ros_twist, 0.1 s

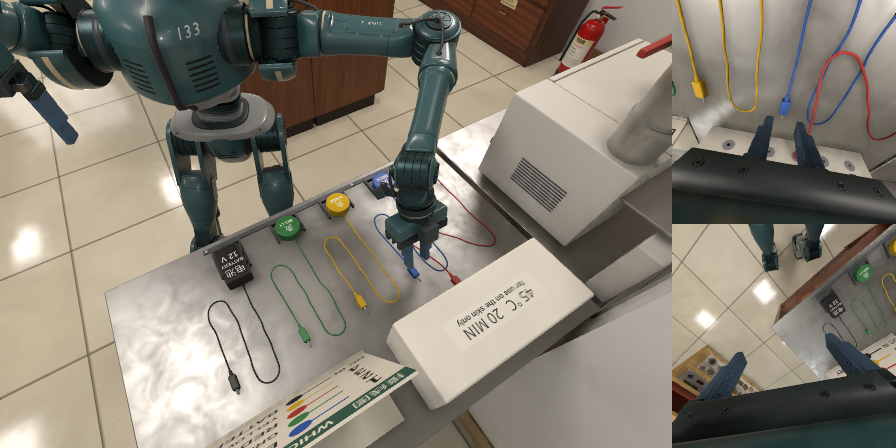R 402 -109 367, 0 0 -100, 0 100 0, 110. L 464 478 63, 26 14 -96, -45 89 1, 30. Base. Camera 785 301 680, -56 2 -83, 6 100 -1

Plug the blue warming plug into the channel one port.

right_twist: {linear: {x: 0.000, y: 0.000, z: 0.000}, angular: {x: 0.00, y: 0.00, z: 0.00}}
right_gripper: {position: 0.110}
left_twist: {linear: {x: 0.001, y: 0.002, z: -0.005}, angular: {x: 0.00, y: 0.00, z: 0.00}}
left_gripper: {position: 0.030}
cmd_vel: {linear: {x: 0.000, y: 0.000}, angular: {z: 0.00}}
